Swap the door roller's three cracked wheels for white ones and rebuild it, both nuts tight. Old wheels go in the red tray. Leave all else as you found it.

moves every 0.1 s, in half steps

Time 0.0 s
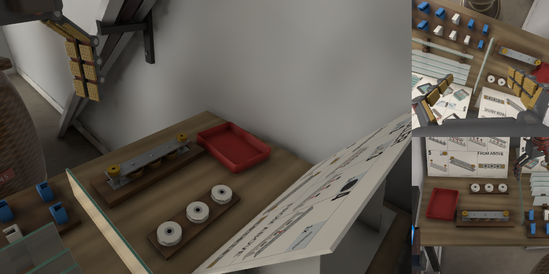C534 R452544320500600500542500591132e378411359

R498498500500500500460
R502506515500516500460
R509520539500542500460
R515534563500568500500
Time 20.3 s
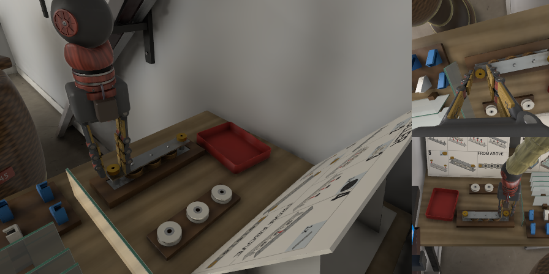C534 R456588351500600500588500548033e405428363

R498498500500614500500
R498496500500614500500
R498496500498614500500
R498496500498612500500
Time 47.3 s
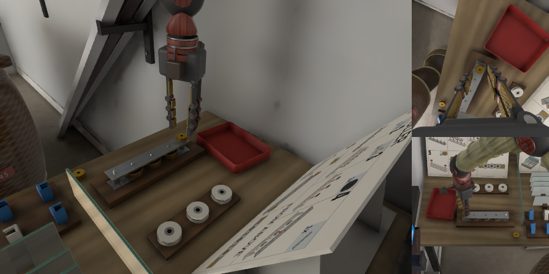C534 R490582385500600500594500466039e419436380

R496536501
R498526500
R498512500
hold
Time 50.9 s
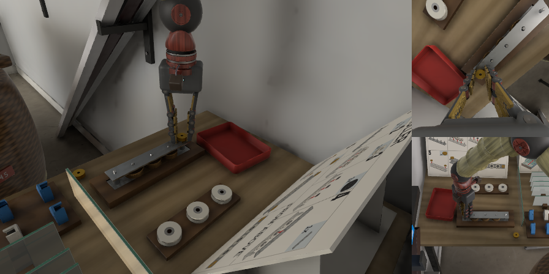C534 R490589385500600500400500491024e422439380

R498496501500390500500
R498496501500390500500
R498496501500388500500
R498496501500388500500
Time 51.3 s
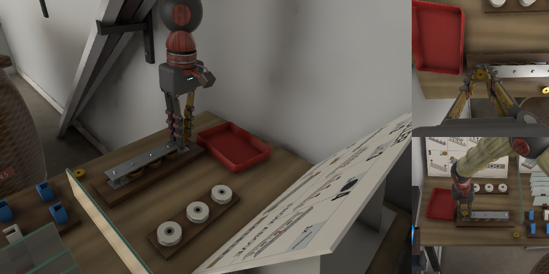C534 R490589385500600500438500421024e422439380

R498496501500396500500
R496496501500434500500
R496496501500474500500
hold
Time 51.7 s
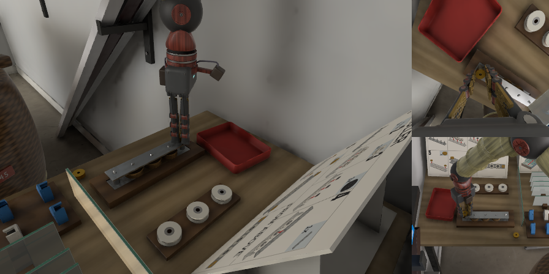C534 R490589385500600500484500401024e422439380

hold
R496496499500502500510
R496496499500502500509
hold
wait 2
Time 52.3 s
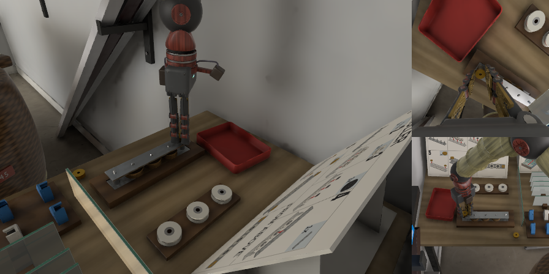C534 R490589385500600500484500401029e422439380

R498496500
R498496500500508500500
R498496500500546500500
R498496500500588500500
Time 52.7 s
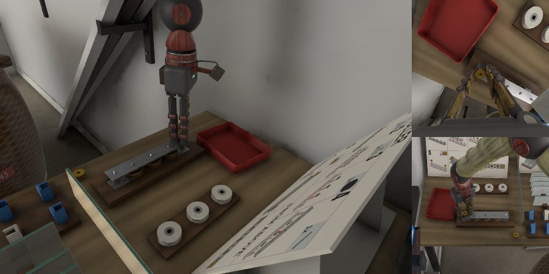C534 R490589385500600500470500404033e422439380

R498496500500608500500
R496498499500612500500
R496498499500614500500
R496496499500614500500
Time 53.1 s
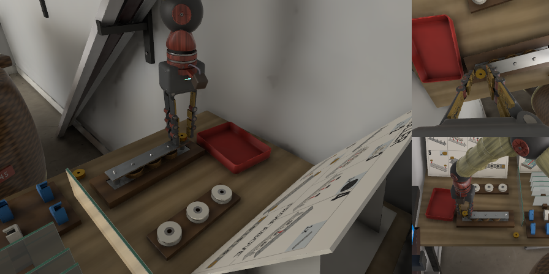C534 R490589385500600500416500446033e422439380

R498496500500614500500
R498496500500614500500
R498496500500614500500
R496496499500614500500
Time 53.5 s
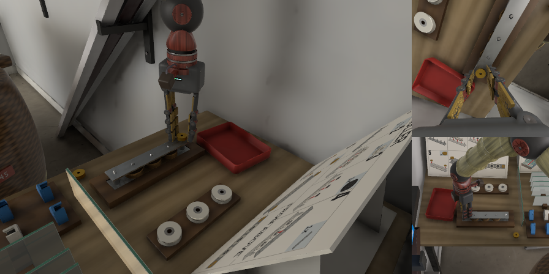C534 R490589385500600500404500527033e422439380

R496498499500614500500
R497498497500614500500
R499496498498614500500
R498496500498614500500
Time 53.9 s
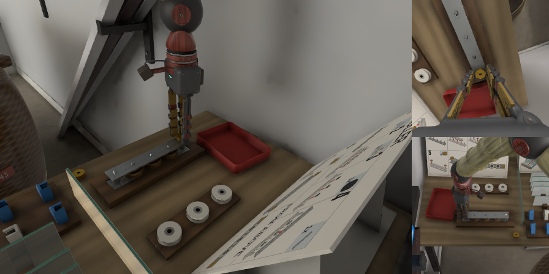C534 R490589385500600500465500594033e422439380

R498496501500612500500
R496496499500612500500
R497496497500614500500
R498496500500614500500
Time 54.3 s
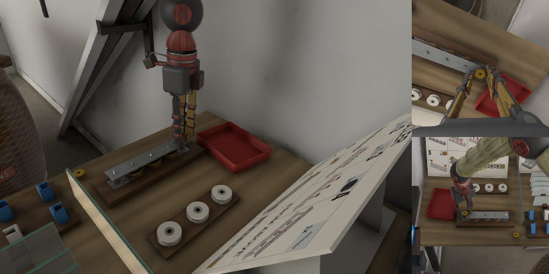C534 R490589385500600500545500589033e422439380

R498496500500614500500
R498496500500614500500
R496496499500614498500
R496496499500614498500
